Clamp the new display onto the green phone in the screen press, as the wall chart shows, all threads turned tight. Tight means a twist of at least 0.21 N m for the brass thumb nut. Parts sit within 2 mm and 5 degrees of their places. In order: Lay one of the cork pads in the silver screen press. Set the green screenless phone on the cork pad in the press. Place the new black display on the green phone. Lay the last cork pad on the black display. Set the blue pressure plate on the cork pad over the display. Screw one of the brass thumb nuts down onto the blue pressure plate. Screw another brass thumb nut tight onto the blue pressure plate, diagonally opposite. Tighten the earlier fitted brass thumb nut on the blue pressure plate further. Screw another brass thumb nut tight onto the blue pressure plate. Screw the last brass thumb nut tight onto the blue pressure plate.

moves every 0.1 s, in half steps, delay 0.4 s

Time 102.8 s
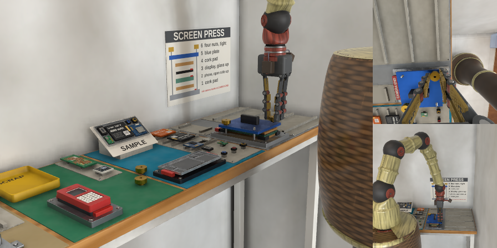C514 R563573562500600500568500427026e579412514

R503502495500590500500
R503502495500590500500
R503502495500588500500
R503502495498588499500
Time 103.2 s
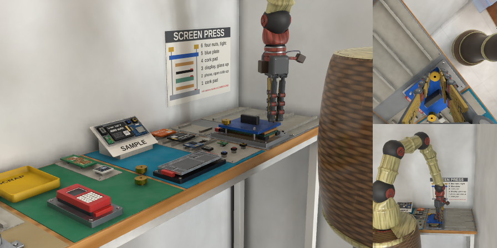C514 R563573562500600501512501401026e579412514

R503502495498588499500
R503502495500590500500
R503502495500590500500
R503502495500588500500
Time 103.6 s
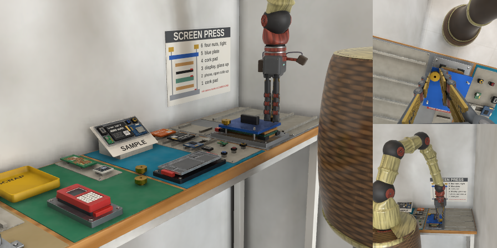C514 R563573562499600501452500412026e579412514

R503502495498588499500
R501500494500588500500
R501500494500590500500
R501500494500590500500
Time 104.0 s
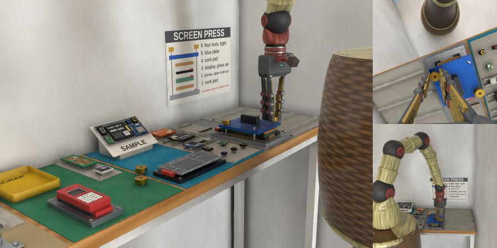C514 R563573562500600500409500458026e579412514

R501502494500588500500
R501500494500588500500
R501500494500588500500
R501502494500590500500
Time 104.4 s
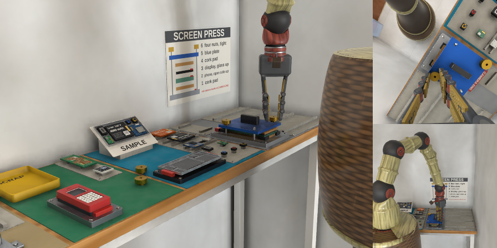C514 R563573562500600501402500519026e579412514

R501502494500590500500
R501500494499588502500
R501500494500588500500
R501502494500590500500
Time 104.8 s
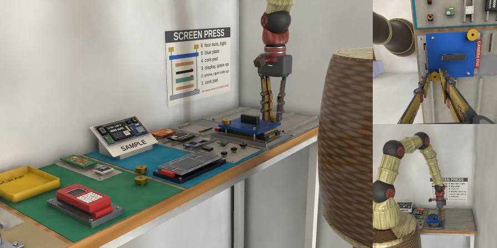C514 R563573562500600501431500573026e579412514

R501502494500590500500
R501502494500588500500
R501502494500588500500
R501502494500588500500
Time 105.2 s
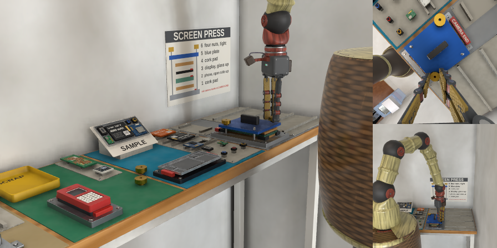C514 R563573562500600500487500599026e579412514

R501502494500590500500
R501502494500584500500
R501502494500554500500
hold
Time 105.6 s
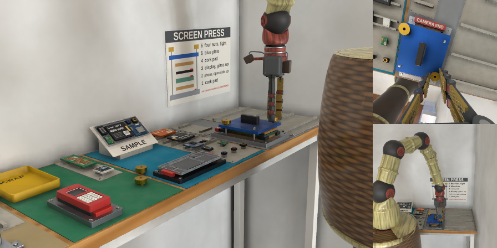C514 R563573562500600500547500588026e579412514

hold
R501502494500500500500
hold
R499496497500498500510
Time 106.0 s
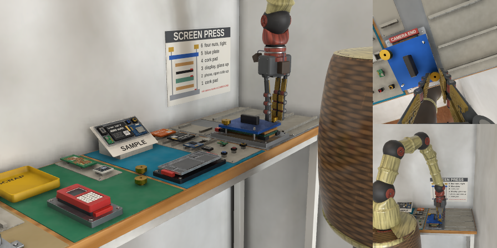C514 R563573562500600501586500551026e579412514

R500498496500494500509
R501498494500482500500
R501500494500444500500
R501500494498406499500
R502498497500386500500
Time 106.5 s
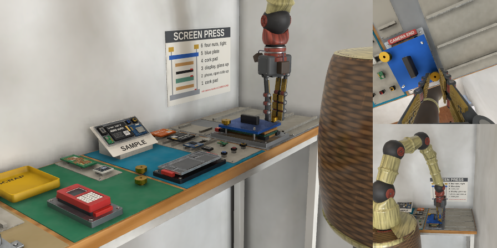C514 R563573562500600500587500550026e579412514

R501494498500382500500
R501496498500380500500
R499496497500380500500
R501496498500382500500
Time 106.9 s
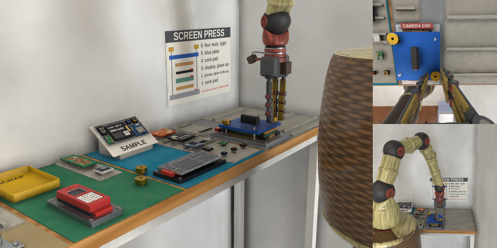C514 R563574562500600500556500583035e579412514

R502494497500382500500
R502494497500382500500
R501496498500382500500
R501496498500382500500
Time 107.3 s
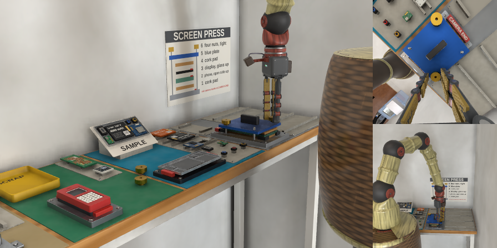C514 R563574562500600500475500597035e579412514

R501496498500382500500
R499496497500382500500
R499496497500380500500
R499496497500380500500
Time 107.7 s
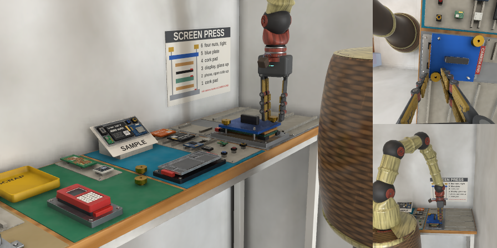C514 R563574562500600500412500547035e579412514

R501496498500382500500
R501496498500382500500
R501496498500382500500
R499496497500382500500
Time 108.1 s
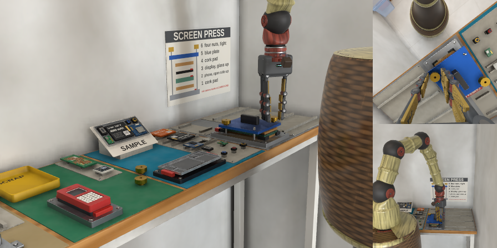C514 R563573562500600500406500466035e579412514

R499496497500382500500
R499498497500380500500
R499498497502380501500
R499496497502382501500
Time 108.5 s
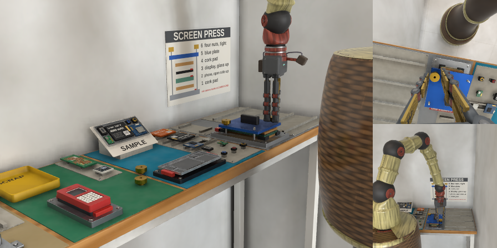C514 R563573562500600500462500408035e579412514

R500496496500382500487
R502496497500386500500
R502496497500394500500
R501496498500418500500
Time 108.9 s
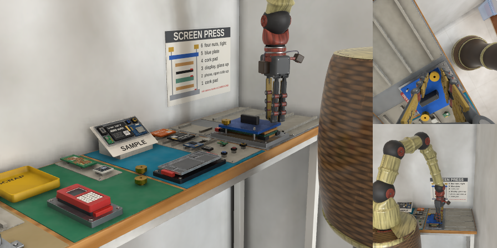C514 R563574562500600500543500410035e579412515

R500496496500452500500
R501498494500518500500
R501498494500580500500
R501498494500614500494
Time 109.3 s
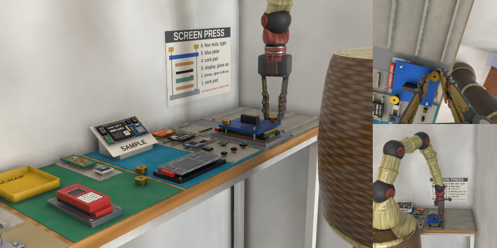C514 R563573562500600500594500465027e579412514

R501498494500620500500
R501498494500620500500
R501498494500620500500
R501498494500622500500
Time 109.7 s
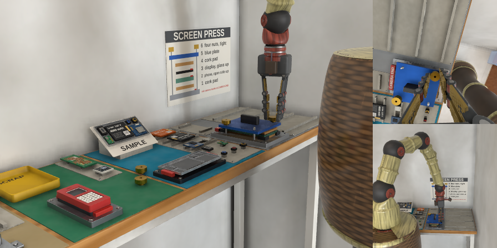C514 R563573562500600500584500446026e579412514

R501498494500622500500
R501498494500622500500
R501498494500620500500
R501498494500620500500
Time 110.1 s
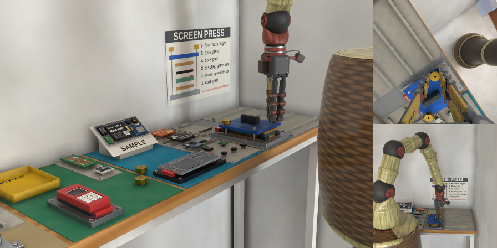C514 R563573562500600501517501401026e579412514

R501498494500622500500
R501498494500622500500
R501498494500622500500
R501498494500620500500
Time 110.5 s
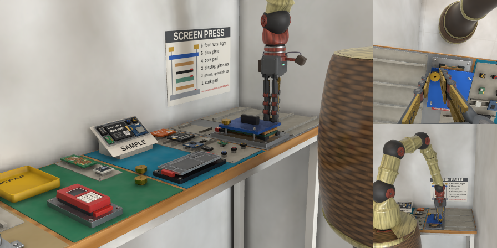C514 R563573562500600500439500421026e579412514

R501498494500620500500
R501498494500622500500
R501498494500622500500
R501498494500622500500
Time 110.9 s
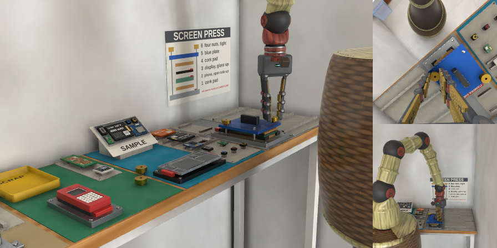C514 R563573562500600500400500493026e579412514

R501498494500620500500
R501498494500620500500
R501498494500622500500
R501498494500622500500
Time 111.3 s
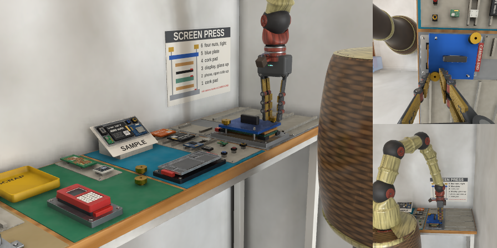C514 R563573562500600500428500569026e579412514

R501498494500622500500
R501498494500620500500
R501498494500616500510
R501498494500598500509
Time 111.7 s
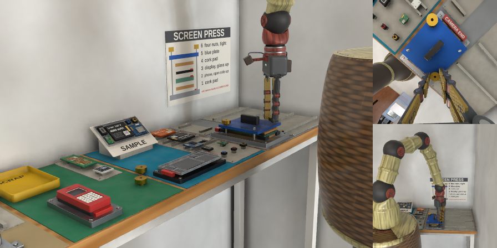C514 R563573562500600500502500600026e579412514

R501498494500574500500
R501498494500542500500
hold
hold
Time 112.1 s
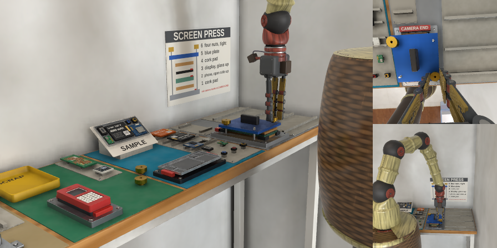C514 R563573562499600500574500568026e579412514

hold
hold
hold
hold
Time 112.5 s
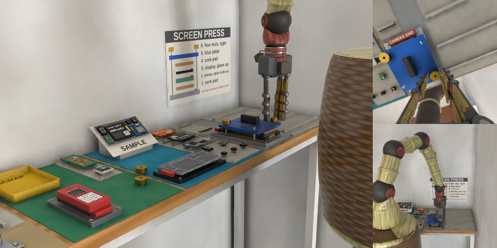C514 R563574562499600500588500547036e579412514

hold
R502496497500454500500
R502496497500408500500
R501496498500384500500
R501496498500384500500
R499496497500382500500
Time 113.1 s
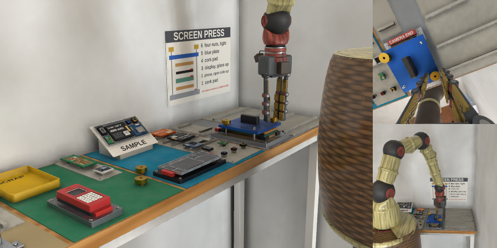C514 R563574562499600500588500547035e579412514

R500496496500382500500
R502496497500382500500
R502496497500382500500
R501496498500382500500
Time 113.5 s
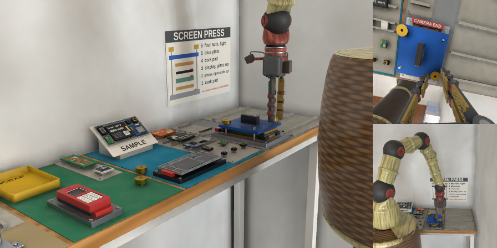C514 R563574562500600500536500593035e579412514

R501496498500382500500
R501496498500382500500
R499496497500382500500
R499496497500382500500
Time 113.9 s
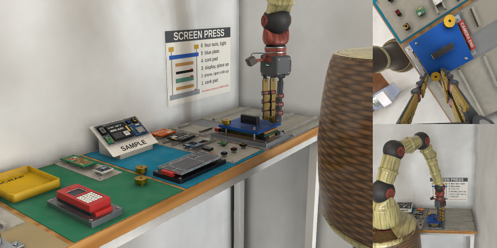C514 R563573562500600500455500589035e579412514

R501496498500382500500
R501496498500382500500
R501496498499384502500
R499496497499384502500
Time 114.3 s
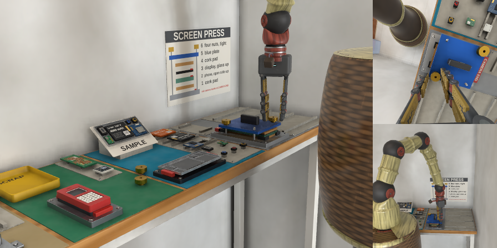C514 R563573562500600500404500527035e579412514

R501496498502382501500
R499496497502382501500
R500496496500382500500
R499496497500382500500
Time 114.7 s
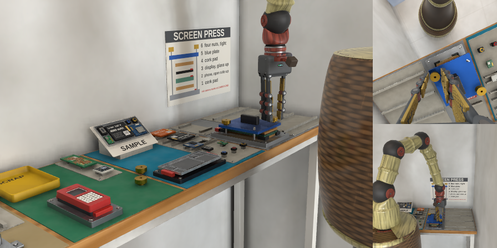C514 R563573562500600500415500448035e579412514

R501498498500382500500
R499498497502382501500
R499496497502382501500
R500496496500382500500
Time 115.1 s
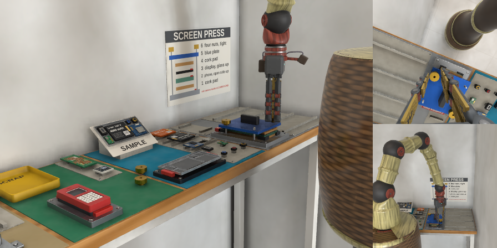C514 R563573562500600500481500402035e579412514

R500496496500382500487
R499496497500386500500
R501496498502394501500
R501496498502418501500
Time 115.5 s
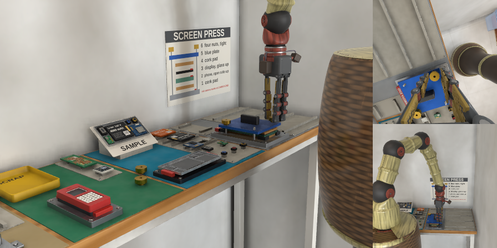C514 R563573562499600500560500420035e579412514

R502498497500452500500
R500496496500518500500
R500496496500578500500
R502496497500610500500
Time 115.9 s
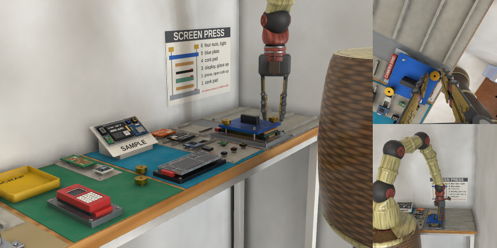C514 R563573562500600500599500487035e579412514

R502496497500616500494
R502496497500616500500
R502496497500616500500
R503498495500616500500
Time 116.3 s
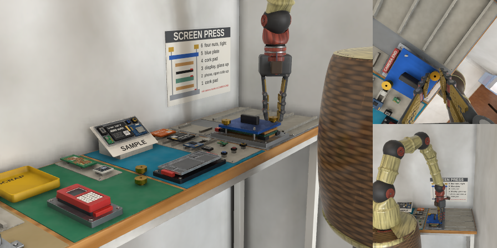C514 R563573562499600500598501483026e579412514

R503498495500618500500
R503498495500618500500
R503498495498616499500
R503498495498616499500
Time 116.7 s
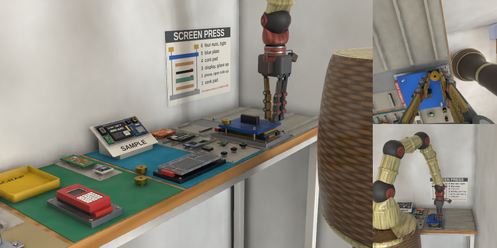C514 R563573562500600500555501416026e579412514

R503498495500616500500
R503498495500616500500
R503498495500616500500
R503498495500616500500
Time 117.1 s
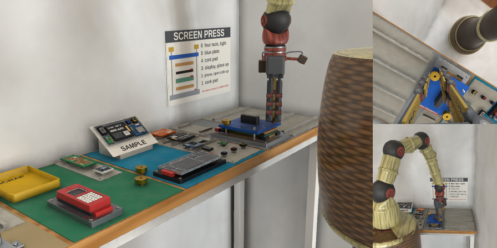C514 R563573562500600501476501403026e579412514

R501498494500616500500
R501498494499616502500
R501498494499616502500
R501498494500618500500
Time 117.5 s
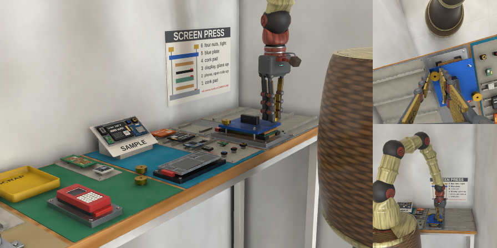C514 R563573562500600501413500451026e579412514

R501498494498618499500
R501498494500616500500
R501498494500616500500
R501498494500616500500
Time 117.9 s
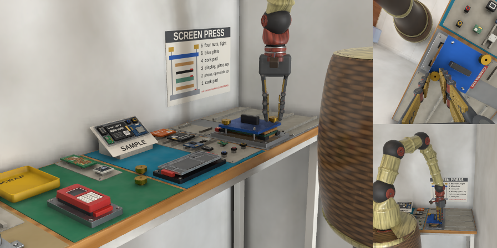C514 R563573562500600501404499530026e579412514

R501498494499616502500
R501498494500616500500
R501498494500616500500
R501498494500616500500
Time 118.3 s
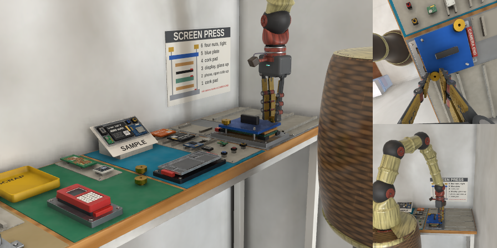C514 R563573562500600501457500590026e579412514

R501498494500614500510
R501498494500594500509
R501498494498570499500
R500498496498540499500
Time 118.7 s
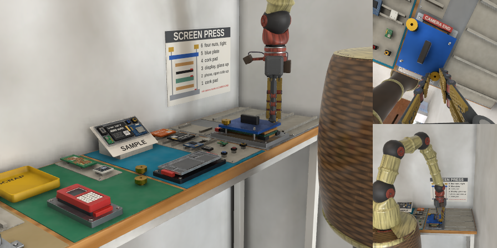C514 R563573562500600500536500593026e579412514

hold
hold
hold
hold
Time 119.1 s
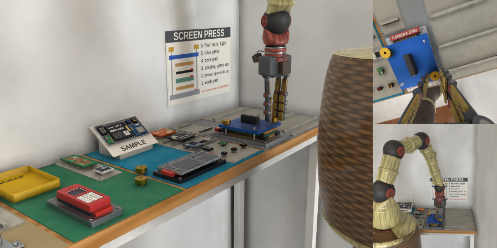C514 R563574562500600500586500551032e579412514

hold
R502496497502454501500
R502496497502408501500
R500496496500384500500
R500494496500382500500
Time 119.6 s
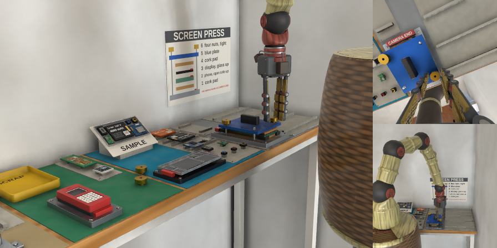C514 R563574562500600500589500545035e579412514

R499496497500380500500
R501496498500382500500
R501496498500382500500
R502496497500382500500
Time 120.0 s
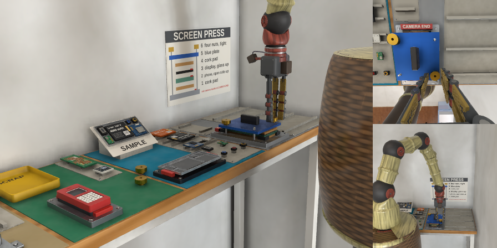C514 R563574562500600500556500583035e579412514

R502496497500382500500
R502496497500382500500
R501496498500382500500
R501496498500382500500
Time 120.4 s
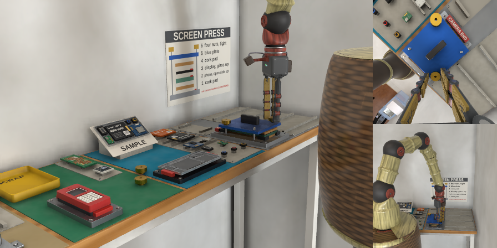C514 R563573562500600500476500597035e579412514

R499496497500382500500
R499496497500382500500
R499496497500382500500
R501496498500382500500
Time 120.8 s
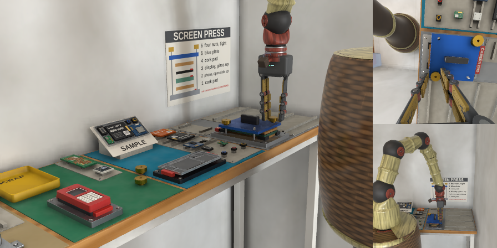C514 R563573562500600500412500548035e579412514

R501496498500380500500
R501496498500380500500
R499496497502382501500
R499498497502382501500
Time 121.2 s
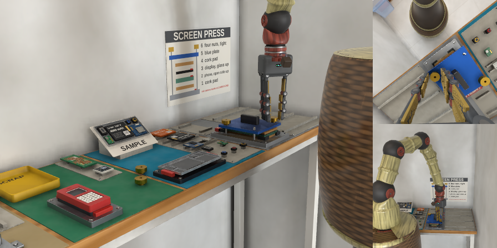C514 R563573562500600500406500467035e579412514

R500498496500382500500
R501496498500382500500
R499496497500382500500
R499496497502382501500
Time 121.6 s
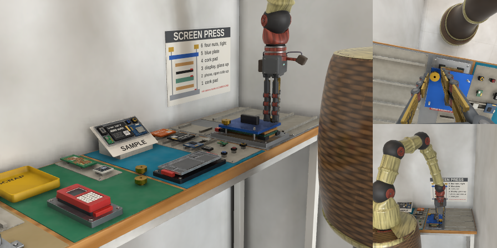C514 R563573562500600500461500408035e579412514

R500496496500382500500
R502496497500382500487
R501496498500386500500
R499498497502394501500
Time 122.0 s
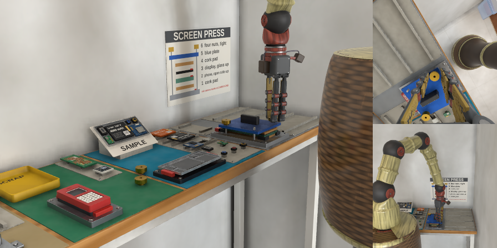C514 R563573562500600500542500409035e579412514

R499496497502418501500
R500496496500452500500
R501496498500518500500
R502498497500578500500
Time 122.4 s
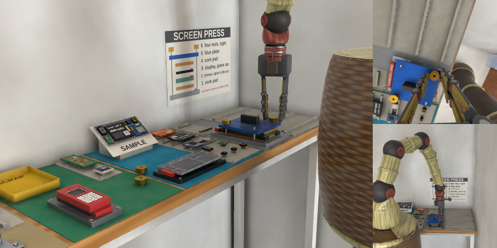C514 R563573562500600500595500469035e579412514

R502498497500610500500
R502498497500616500494
R502498497500618500500
R502498497500618500500
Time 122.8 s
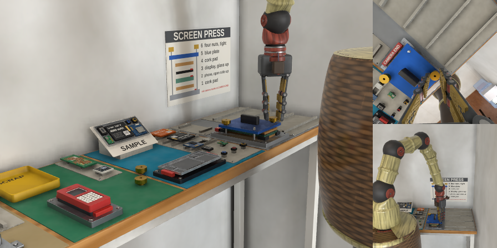C514 R563573562500600500600500501026e579412514

R504498498500616500500
R505498496500616500500
R505498496500616500500
R505498496498618499500
